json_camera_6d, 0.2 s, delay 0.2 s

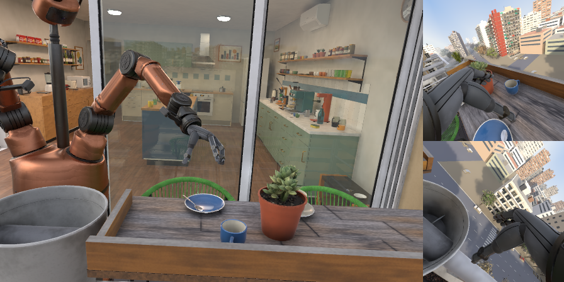R -551 -6 668, -5 97 25, 1 25 -97, 81, tips 13 -10 103, 18 89 104, 3 90 105, -11 90 102. L -27 51 751, -9 91 -40, -92 8 39, 81, tips 13 10 103, 18 -89 104, 3 -89 105, -11 -90 102. Camera 408, 5 -97 -25
{"right": {"position": [-0.551, -0.006, 0.668], "rotation": [0.999, 0.048, 0.020, 0.007, 0.251, -0.968], "gripper": 0.081, "thumb": [0.013, -0.010, 0.103], "index": [0.018, 0.089, 0.104], "middle": [0.003, 0.090, 0.105], "ring": [-0.011, 0.090, 0.102]}, "left": {"position": [-0.027, 0.051, 0.751], "rotation": [-0.386, -0.405, -0.829, -0.918, 0.082, 0.388], "gripper": 0.081, "thumb": [0.013, 0.010, 0.103], "index": [0.018, -0.089, 0.104], "middle": [0.003, -0.089, 0.105], "ring": [-0.011, -0.090, 0.102]}}

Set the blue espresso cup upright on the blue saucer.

{"right": {"position": [-0.551, -0.006, 0.668], "rotation": [0.999, 0.048, 0.020, 0.007, 0.251, -0.968], "gripper": 0.081, "thumb": [0.013, -0.010, 0.103], "index": [0.018, 0.089, 0.104], "middle": [0.003, 0.090, 0.105], "ring": [-0.011, 0.090, 0.102]}, "left": {"position": [0.011, 0.082, 0.712], "rotation": [-0.131, -0.522, -0.843, -0.991, 0.085, 0.102], "gripper": 0.081, "thumb": [0.013, 0.010, 0.103], "index": [0.018, -0.089, 0.104], "middle": [0.003, -0.089, 0.105], "ring": [-0.011, -0.090, 0.102]}}
